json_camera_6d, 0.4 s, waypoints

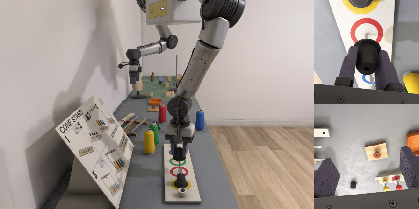R -149 -159 1545, 1 96 29, 14 -29 95, 94. L 81 169 835, 2 96 29, -95 -8 31, 29. Base. Camera 497, -1 -96 -29
{"right": {"position": [-0.149, -0.159, 1.545], "rotation": [-0.991, -0.025, 0.134, 0.135, -0.285, 0.949], "gripper": 0.094}, "left": {"position": [0.081, 0.169, 0.835], "rotation": [-0.324, 0.278, -0.904, -0.946, -0.079, 0.315], "gripper": 0.029}, "base": [0.000, 0.000, 0.000]}

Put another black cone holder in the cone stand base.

{"right": {"position": [-0.149, -0.159, 1.545], "rotation": [-0.991, -0.025, 0.132, 0.134, -0.286, 0.949], "gripper": 0.094}, "left": {"position": [0.082, 0.214, 0.849], "rotation": [-0.324, 0.277, -0.905, -0.946, -0.077, 0.315], "gripper": 0.023}, "base": [0.000, 0.000, 0.000]}
